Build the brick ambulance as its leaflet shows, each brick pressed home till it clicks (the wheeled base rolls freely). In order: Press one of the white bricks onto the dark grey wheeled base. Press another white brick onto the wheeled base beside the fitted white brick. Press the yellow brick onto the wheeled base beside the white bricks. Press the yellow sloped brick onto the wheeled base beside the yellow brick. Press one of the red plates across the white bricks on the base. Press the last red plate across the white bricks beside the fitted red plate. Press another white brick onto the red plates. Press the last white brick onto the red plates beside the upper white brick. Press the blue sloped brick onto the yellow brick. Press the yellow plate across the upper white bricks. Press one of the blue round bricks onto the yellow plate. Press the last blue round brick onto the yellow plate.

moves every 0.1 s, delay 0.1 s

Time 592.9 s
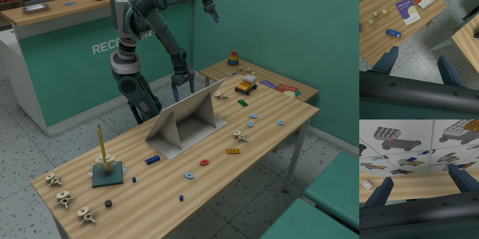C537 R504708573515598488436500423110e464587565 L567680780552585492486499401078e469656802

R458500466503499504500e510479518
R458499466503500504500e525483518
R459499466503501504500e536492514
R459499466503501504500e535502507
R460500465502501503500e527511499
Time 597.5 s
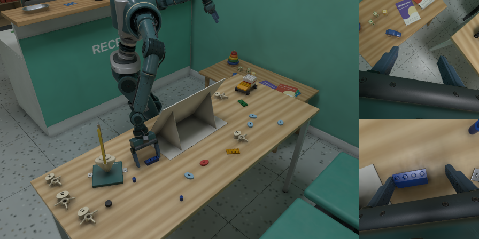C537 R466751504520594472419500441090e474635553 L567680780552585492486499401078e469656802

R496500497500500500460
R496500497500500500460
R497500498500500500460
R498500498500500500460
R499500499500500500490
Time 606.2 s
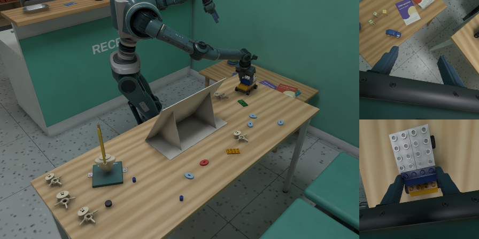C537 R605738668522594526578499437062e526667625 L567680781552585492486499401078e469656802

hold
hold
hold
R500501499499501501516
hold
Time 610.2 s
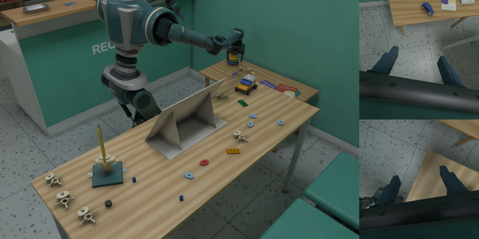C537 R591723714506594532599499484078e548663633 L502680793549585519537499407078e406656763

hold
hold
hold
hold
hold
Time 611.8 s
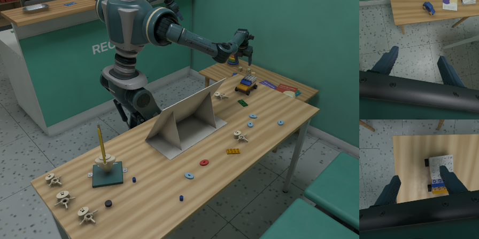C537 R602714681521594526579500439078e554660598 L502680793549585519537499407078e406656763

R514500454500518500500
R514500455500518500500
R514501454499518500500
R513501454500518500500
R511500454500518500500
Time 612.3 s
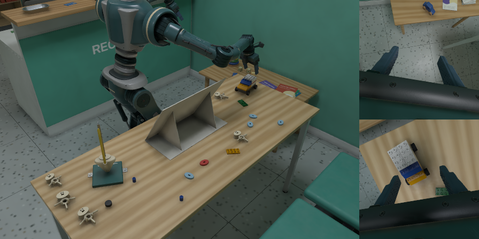C537 R610714655529594517553500415078e552656581 L501680793549585519537499407078e406656763

R508500453500518500500
R505499452500518500500
R501499452500518500500
R497500452499518500500
R493500453500518500500
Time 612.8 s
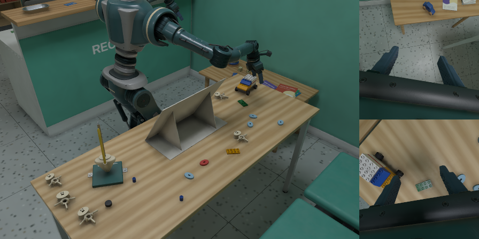C537 R613714628533594507520500402078e547648566 L501680793549585519537499407078e406656763

R489500453500518500500
R486500454500518500500
R483500456500518501500
R481500457500518501500
R479500457500518500500
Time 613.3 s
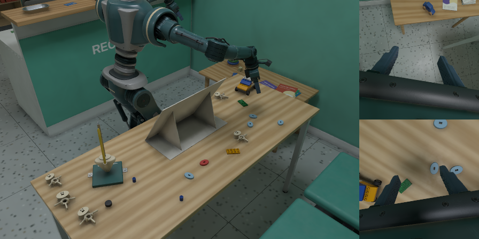C537 R605714603533594495485500401078e539632553 L501680793549585519537499407078e406656763

R478500457499518500500
R478500457500518500500
R478500457500518500500
R478500457500518500500
R478500457500518501500
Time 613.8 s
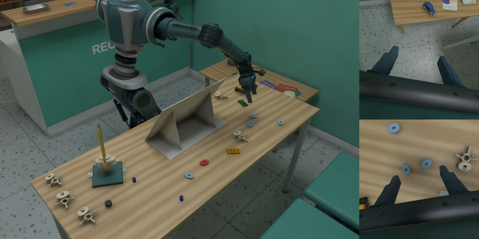C537 R593714579530594484452500412078e532614549 L501680793549585519537499407078e406656763

R478500458500518501500
R478500458500518500500
R477500457500518500500e487485496
R477500458499518500500
R477503458500518500500
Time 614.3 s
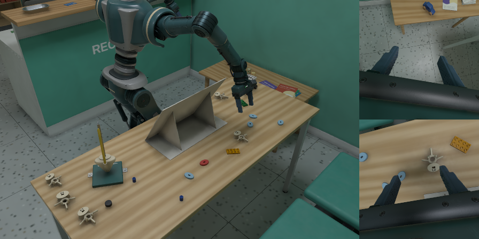C537 R581714555522594475424500435078e525604547 L502680793549585519537499407078e406656763

R478507459500518500500
R480512460499518500500
R481519463500518501500
R484529470500518501500
R489536478499517500500
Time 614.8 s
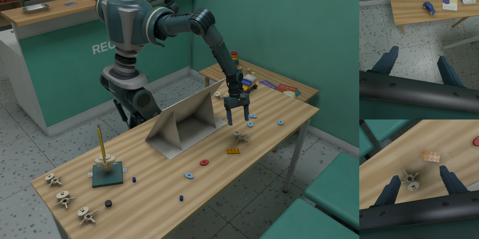C537 R569722533512594469406500465078e526607547 L501680793549585519537499407078e406656763

R494538487500516500500
R497536494500514500500
R499531498500510500500
R499524499500506500500
R500513499499503500500
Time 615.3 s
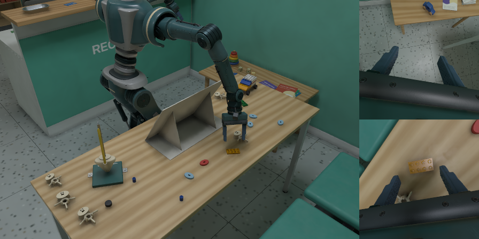C537 R567741528503594467401500490078e533622548 L502680793549585519537499407078e406656763

hold
hold
hold
hold
R500500500
R500507497
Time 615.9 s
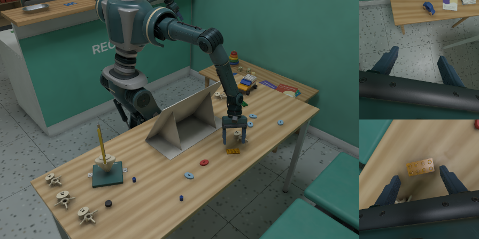C537 R567743527503594466400500492078e534623549 L501680793549585519537499407078e406656763

R499518493501500499500
R499524491
R500520492
R500513495
hold
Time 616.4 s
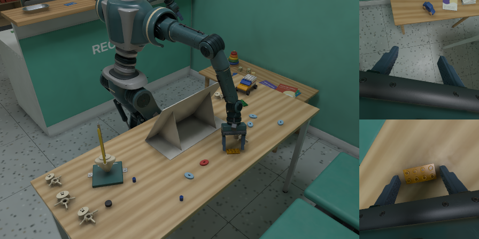C537 R567752524503594467400501492078e536632551 L502680793549585519537499407078e406656763

hold
hold
R500500500500500500460
R500500500500500500460
R500500500500500500460
R500500500500500500460
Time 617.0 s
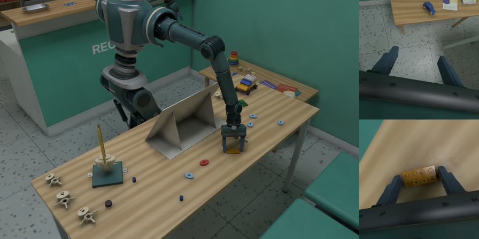C537 R566753524503594467400500492064e536632551 L501680793549585519537499407078e406656763

R500500500500500500490
R500500500500500500490
R500500500500500500490
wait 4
R501485500500497500500
R503469502500493500500
R510464511500487500500
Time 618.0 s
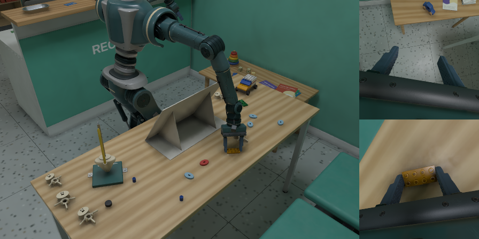C537 R567748524504594467401501488063e534626549 L502680793549585519537499407078e406656763

R518467522500483500500
R525475529500482500500
R531483534500482500500
R532490536500482500500
R532493537500481500500
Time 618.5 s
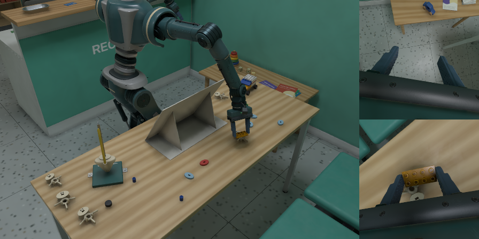C537 R579734538515594470410501457063e532619548 L501680793549585519538499407078e406656763

R533494538500481500500
R533495538500482500500
R533496538500482500500
R532496538500481500500
R532495538501481500500
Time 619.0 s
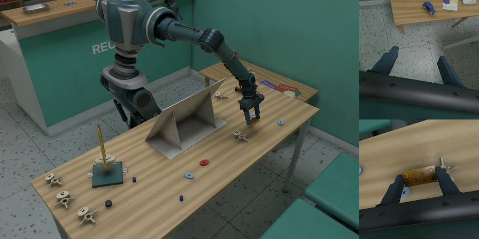C537 R598731560524594477431500427063e536627551 L501680793549585519537499407078e406656763

R532495538501482500500
R531496538500482500500
R530495539500481499500
R527494542500481499500
R523495543500482500500
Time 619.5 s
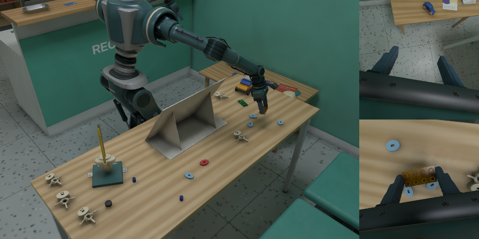C537 R615728581531594488462501408063e542639557 L502680793549585519537499407078e406656763

R519495546500482500500
R515494547500481500500e511514519
R510494548500481500500e511510519
R505494550500482500500
R499494550500482500500
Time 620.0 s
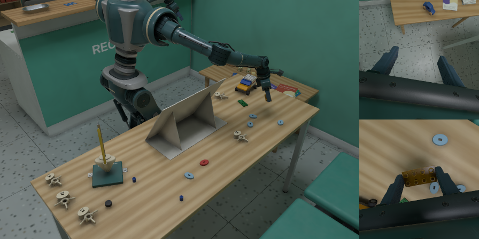C537 R623725608533595499497500400063e548647568 L501681793549585519538499407078e406656763

R495494550501481500500
R492494549501481500500
R491494549500482500500
R490495549500482500500
R490495548500482500500
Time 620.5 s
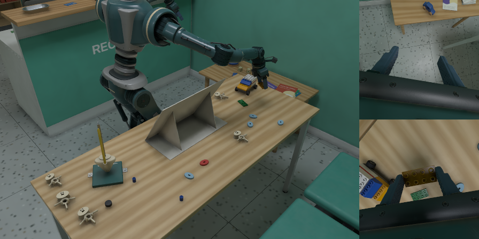C537 R619721636531594511532500405063e552652578 L501680793549585519537499407078e406656763

R489495548501481500500
R489496549501481500500
R490498549500482500500
R490501547500482500500
R491508541500483500500
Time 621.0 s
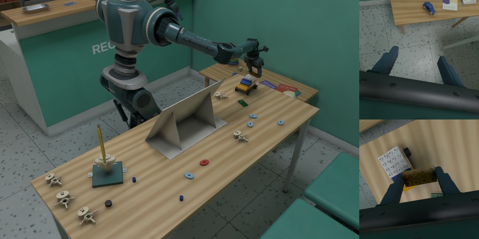C537 R613719663525594522564501423063e555656593 L501680793549585519538499407078e406656763

R493515531500486500500
R495521518500490500500
R498522506500494500500
R499515500501497500500
hold
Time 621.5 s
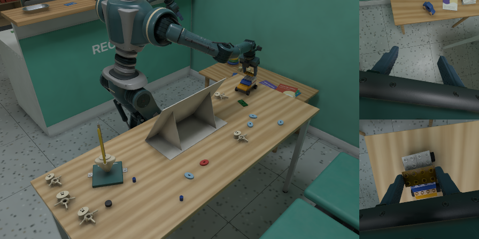C537 R610728674520595526578501438063e554661601 L502680793549585519537499407078e406656763

R500500500
hold
hold
R499504500499500500500
R498508500
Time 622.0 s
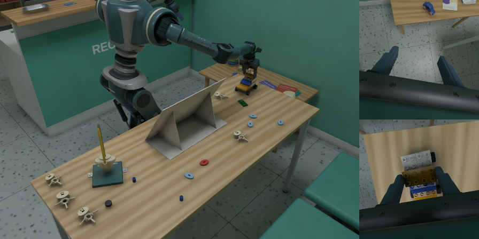C537 R610729674520594526579501438063e554661602 L501680793549585519537499407078e406656763

R499509500
R500507500
R500504500
hold
hold
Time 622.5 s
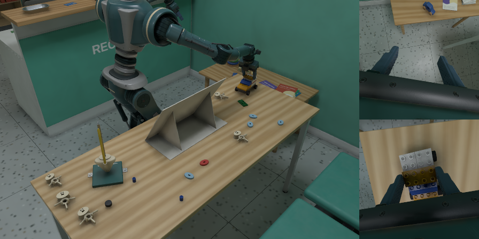C537 R610732674520595526578500438063e554662603 L501680793549585519537499407078e406656763

hold
R500509500499500500500
R501517501498500501500
R500522499
R499524498498500502500
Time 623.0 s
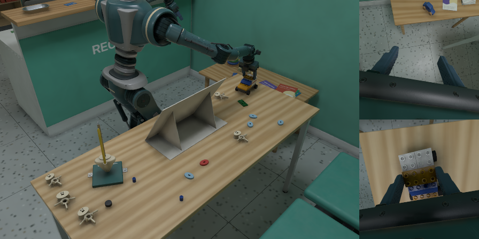C537 R611733675521594526578500438063e553663605 L501680793549585519537499407078e406656763

R497524496
R496525495498500503500
R496525495497500503500
R496524495496500502500
hold
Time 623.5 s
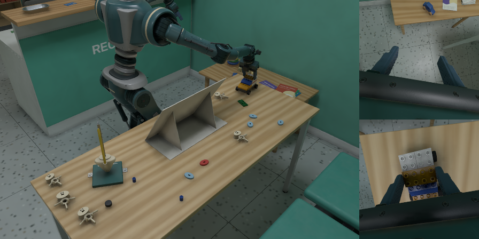C537 R611733676521594527578500438063e553663605 L501680793549585519537499407078e406656763

hold
R496513495497500501500
R496503495498499501500
R498501497
R499501499499500501500
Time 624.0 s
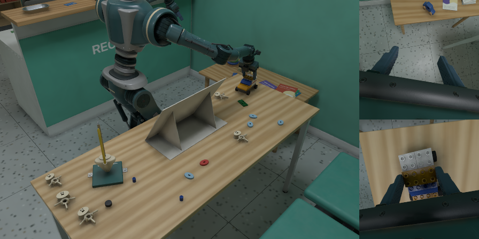C537 R610733674520594526579500439063e554663603 L502681793549585519537499407078e406656763

hold
hold
R500501500499500501515
hold
R500501500500500500500
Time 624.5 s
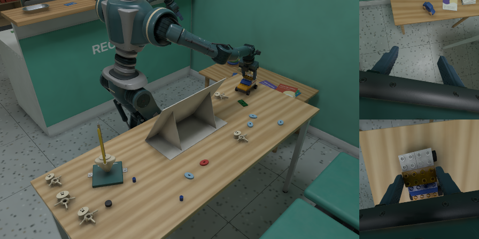C537 R610733674519595525579500438073e554663604 L501680793549585519537499407078e406656763

hold
hold
hold
R500486500
R500470500
R500459500
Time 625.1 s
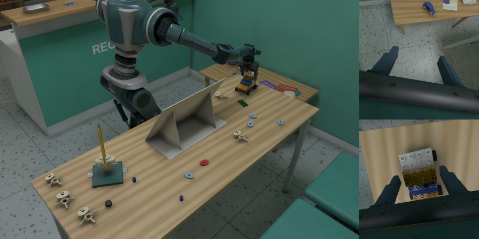C537 R610729674520595525579500438078e555660601 L502680793549585519537499407078e406656763

R500455501
R501453500
R500453500
R500453500
R500453500
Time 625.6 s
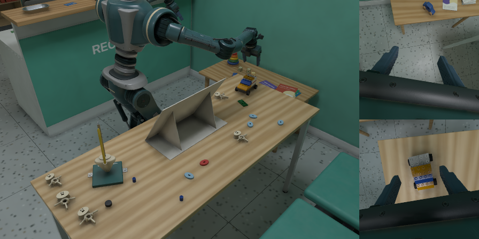C537 R610703674520595525579500438078e557650598 L501680793549585519537499407078e406656763

R500459501
R500464501
R500470500
R500477500
R500488500
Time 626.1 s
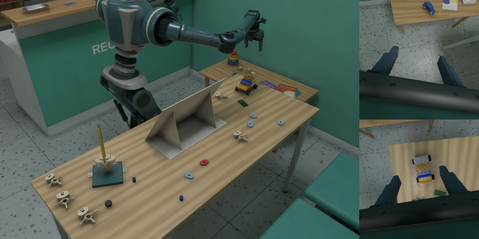C537 R610683674520595525579500438078e559644598 L501680793549585519537499407078e406656763

R500497500
hold
hold
B498503497
B492509488
B485517476
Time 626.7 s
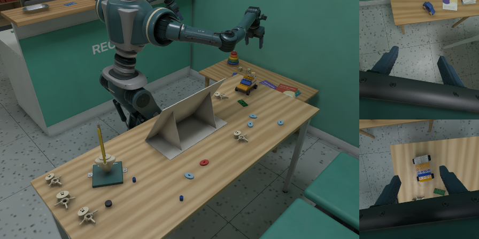C537 R609681673520595525578500438078e556643597 L502681793549585519537499407078e406656763

B479524467
B476528463
B476527464
B480522470
B487515479
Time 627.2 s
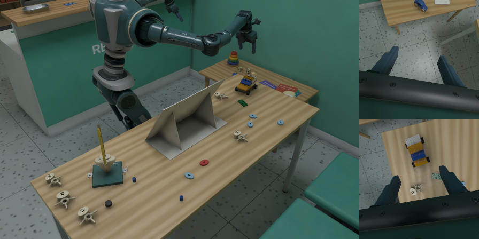C537 R594681653523595522570500428078e531643583 L502680785551585512525499403078e404656768

B495506490
B498499490
B495495477
B490494460
B487493446
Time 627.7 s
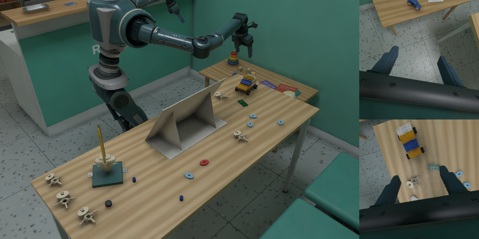C537 R590681638525595520564500423078e523643572 L509681777552585508517499401078e411656766

B485492438
B484492435
B484492436
B486493443
B489494453
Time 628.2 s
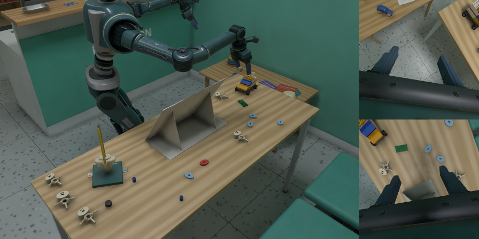C537 R579681587529595514544500410078e498643539 L533680742552585496493499400078e436656755

B492496468
B496498484
hold
hold
hold
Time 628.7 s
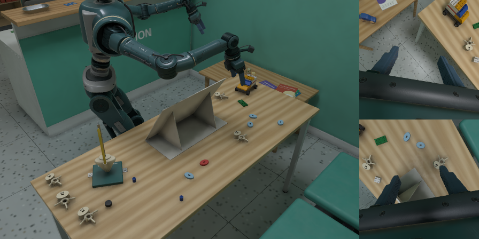C537 R572681571530595512536500407078e490643532 L540680729552585492485499401078e442656751

hold
R492506488500502500468
R484512475500505500500
R479516465500509499500
R476518461500511499500
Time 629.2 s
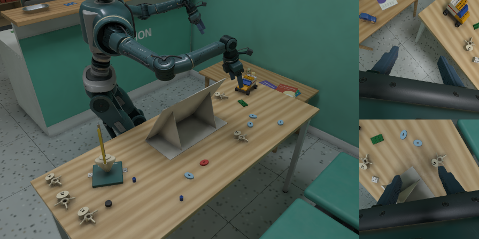C537 R568684564531595510531500405064e483644523 L540680729552585492485499401078e442656751

R474520460500512500500
R474520459501513500500
R474520459501513500500
R474519460500513500500
R474519459499513500500
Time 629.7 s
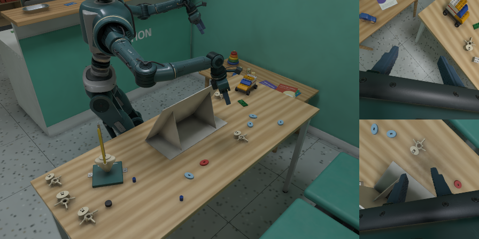C537 R554696541533594503507500400046e465641509 L540680729552585492485499401078e442656751

R474520459500513499500
R475520459500512499500
R474519459500512500500
R474519459500513500500
R474519459499513499500
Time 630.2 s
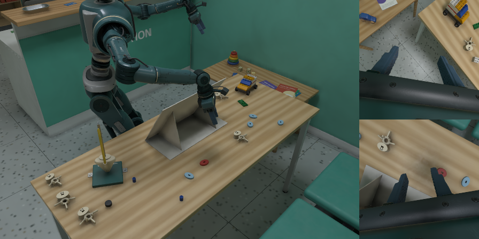C537 R540707518534594494482500402046e450632503 L540680729552585492485499401078e442656751

R474519459499513499500
R474519459500513500500
R473520458500513500500
R473520459500513500500
R474519460500513499500
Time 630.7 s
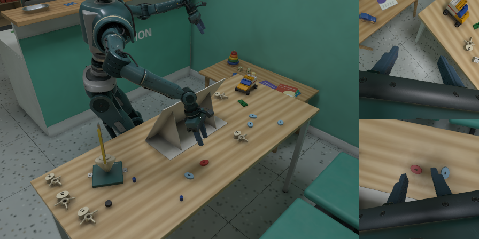C537 R525718495532594485458500409046e444625502 L540680729552585492485499401078e442656751

R474519459499512499500
R473519459499512500500
R473520459499513500500
R474520460499513500500
R476521461500512500500
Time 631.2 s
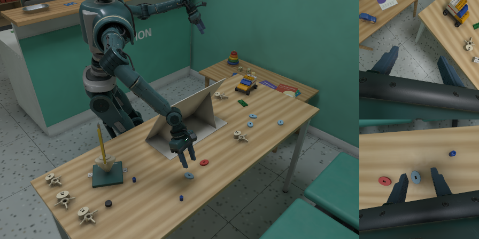C537 R510729472528593477437500423046e444626502 L540680729552585492485499401078e442656751

R479520464500511499500
R483519470499510499500
R490519477499507500500
R497519486499504500500
R500512493
